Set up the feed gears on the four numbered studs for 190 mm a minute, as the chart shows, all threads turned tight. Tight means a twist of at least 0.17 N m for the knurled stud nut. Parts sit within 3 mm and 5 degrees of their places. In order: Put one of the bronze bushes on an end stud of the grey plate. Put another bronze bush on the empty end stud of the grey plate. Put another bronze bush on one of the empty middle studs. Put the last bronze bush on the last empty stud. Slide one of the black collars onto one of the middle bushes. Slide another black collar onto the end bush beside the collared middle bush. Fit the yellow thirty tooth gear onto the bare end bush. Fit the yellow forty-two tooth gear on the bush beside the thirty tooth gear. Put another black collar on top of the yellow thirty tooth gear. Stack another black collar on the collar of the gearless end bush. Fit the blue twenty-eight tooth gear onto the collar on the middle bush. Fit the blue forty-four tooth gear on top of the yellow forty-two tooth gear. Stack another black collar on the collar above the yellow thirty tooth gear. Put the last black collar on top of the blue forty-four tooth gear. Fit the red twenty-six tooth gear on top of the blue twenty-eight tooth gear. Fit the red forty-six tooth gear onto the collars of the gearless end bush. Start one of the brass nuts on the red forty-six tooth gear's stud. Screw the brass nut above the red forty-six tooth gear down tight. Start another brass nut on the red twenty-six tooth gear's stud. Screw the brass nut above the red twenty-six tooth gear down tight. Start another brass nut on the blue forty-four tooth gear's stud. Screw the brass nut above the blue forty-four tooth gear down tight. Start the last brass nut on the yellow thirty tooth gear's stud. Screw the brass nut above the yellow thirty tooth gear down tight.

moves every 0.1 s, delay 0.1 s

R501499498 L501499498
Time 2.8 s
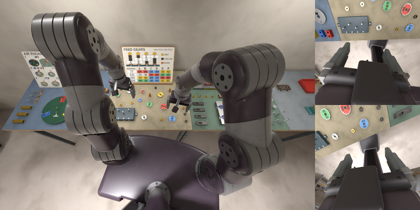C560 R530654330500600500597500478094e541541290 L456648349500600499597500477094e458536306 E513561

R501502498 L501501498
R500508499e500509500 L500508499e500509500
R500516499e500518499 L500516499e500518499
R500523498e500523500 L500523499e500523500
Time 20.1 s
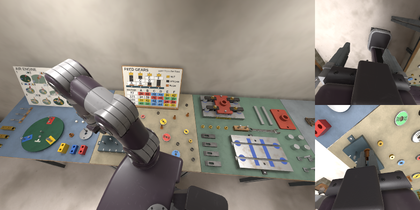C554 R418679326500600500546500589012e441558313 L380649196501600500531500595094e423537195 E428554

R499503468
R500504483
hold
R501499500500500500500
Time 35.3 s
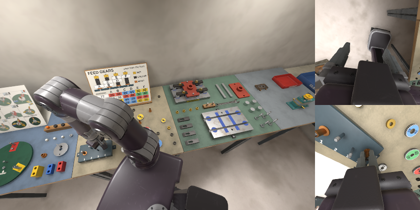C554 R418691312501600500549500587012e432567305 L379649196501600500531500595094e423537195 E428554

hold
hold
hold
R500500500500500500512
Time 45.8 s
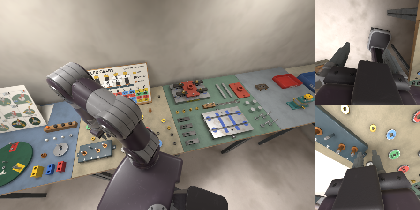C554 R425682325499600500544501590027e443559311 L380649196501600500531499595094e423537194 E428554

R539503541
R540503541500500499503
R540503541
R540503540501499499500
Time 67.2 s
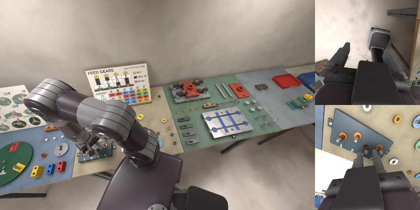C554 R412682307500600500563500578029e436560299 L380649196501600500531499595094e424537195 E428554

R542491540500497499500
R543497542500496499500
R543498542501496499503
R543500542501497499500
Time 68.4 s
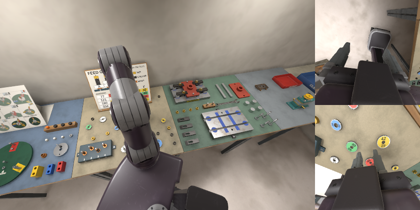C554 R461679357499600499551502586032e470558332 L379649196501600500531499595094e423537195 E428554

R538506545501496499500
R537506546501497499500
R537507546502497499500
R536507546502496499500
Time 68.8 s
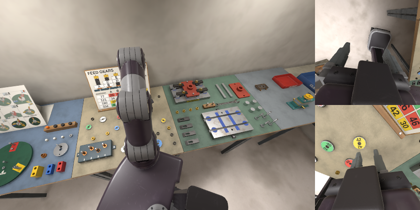C554 R477682376499600499546502589035e480565342 L379649196501600500531500595094e423537194 E428554

R535508546501496499500
R535509547501496499500
R534510547501497499500
R533511547501497500500
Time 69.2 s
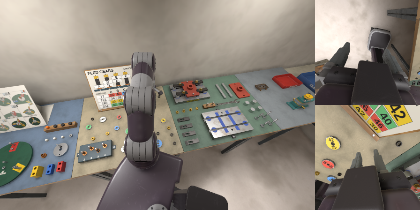C554 R491686395500600499541501591035e489575351 L379649196501600500531500595094e423537194 E428554

R531512545501496500500
R526514537502496499500
R518514526502497499500
R510508514
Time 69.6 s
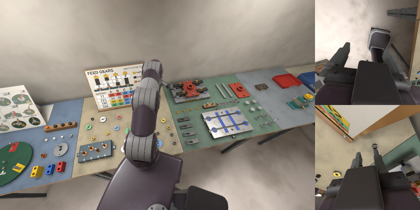C554 R504691412500600499537501593035e496592359 L379649196501600500531500595094e423537194 E428554

R504502505501499500500
R501499500
hold
hold
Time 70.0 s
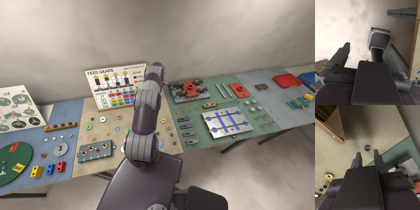C554 R506693416500600499535501594035e497597360 L379649196501600500531500595094e423537194 E428554

hold
hold
R500499498
hold
hold
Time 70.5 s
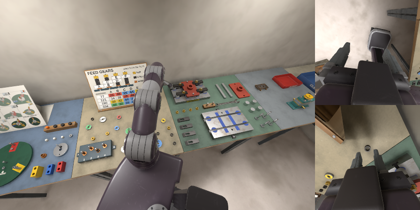C554 R506694416500600500535500594035e497597360 L379649196501600500531500595094e423537194 E428554

hold
R500514500
R499527500
R499525499
R500514500
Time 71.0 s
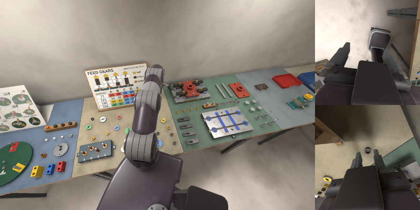C554 R506699416500600499535501594035e497602361 L379649196501600500531500595094e423537194 E428554

hold
hold
hold
R500499499500500500465
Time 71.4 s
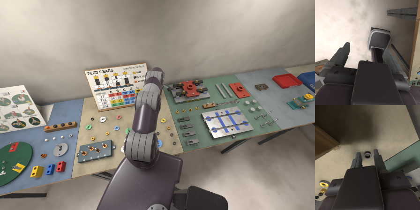C554 R506703416500600500535500594035e497605361 L379649196501600500531500595094e423537194 E428554

hold
R500500499
hold
R501500499
hold
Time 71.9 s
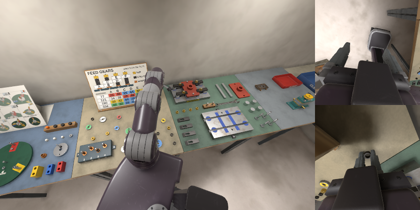C554 R506703417500600500535500594020e497605361 L379649196501600500531500595094e423537194 E428554

hold
R497494488
R493489475
R487482462
R481480453500499500500
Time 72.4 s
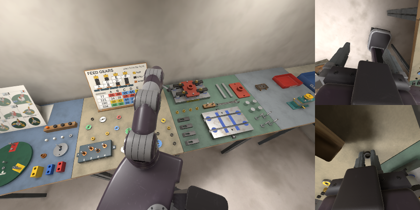C554 R504702412500600500535500594020e496599359 L379649196501600500531500595094e423537194 E428554

R477480449
R475481449499499500500
R472482450
R470483452
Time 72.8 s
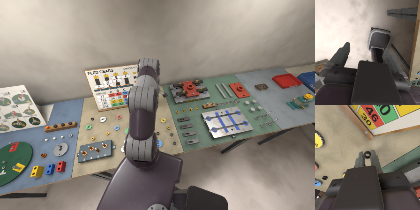C554 R495694393500600501534499594020e491580353 L379649196501600500531500595094e423537195 E428554

R467483453
R465483454499499500500
R463484455
R462485457499499501500
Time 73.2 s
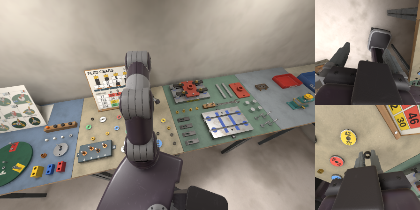C554 R482687374501600501533499594020e482568343 L379649196501600500531500595094e423537194 E428554

R461486458499499501500
R460486459499499501500
R459487459
R459488459499499501500
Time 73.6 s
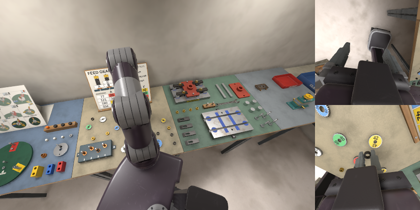C554 R465682357501600501532499595020e471559333 L379649196501600500531500595094e423537195 E428554

R458489459
R458490459499499501500
R458491460
R458492459499499501500
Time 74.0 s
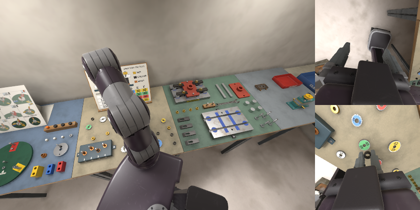C554 R448677341501600501531499595020e460555322 L379649196501600500531500595094e423537195 E428554

R458494458
R459497458499499501500
R460503458
R463509459499499501500
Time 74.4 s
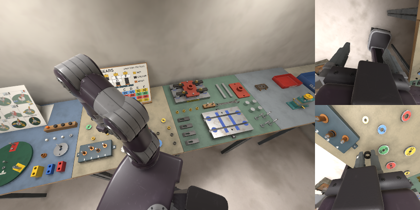C554 R430675325501600501530499595020e450553310 L379649196501600500531500595094e423537195 E428554

R474517468
R485520480499499501500
R493514491499499501500
hold
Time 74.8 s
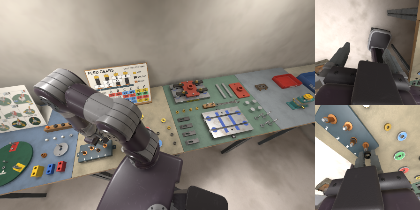C554 R419682312501600501529499596020e440559303 L380649196501600500531500595094e424537195 E428554

hold
hold
hold
hold
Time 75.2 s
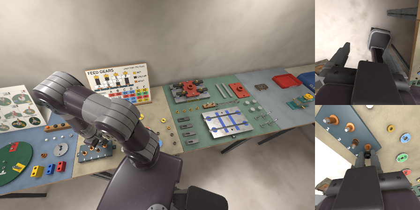C554 R418683311500600500528500596020e439560303 L380649196501600500531500595094e423537195 E428554

R501506500
R501513500
R501513500
R501508500
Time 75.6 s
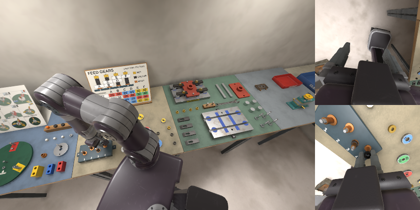C554 R418687311500600500528500596020e437562303 L380649196501600500531500595094e423537195 E428554

R501503500
hold
hold
hold
R502500500
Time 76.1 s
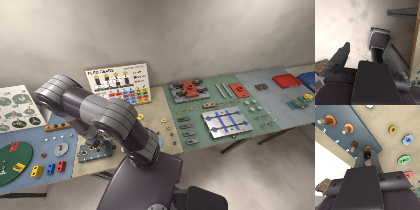C554 R417687312500600500529500596020e436564304 L379649196501600500531499595094e423537195 E428554

R502497501
hold
R502499500
R502502499
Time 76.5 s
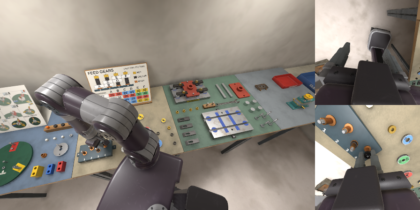C554 R418687312500600500528500596020e437563304 L380649196501600500531500595094e423537195 E428554

R501504500
hold
hold
hold
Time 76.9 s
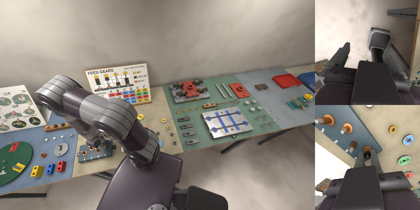C554 R418688312500600500528500596020e436564304 L380649196501600500531500595094e423537195 E428554

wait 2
R501510500
R501520500
R501518500
R501510500
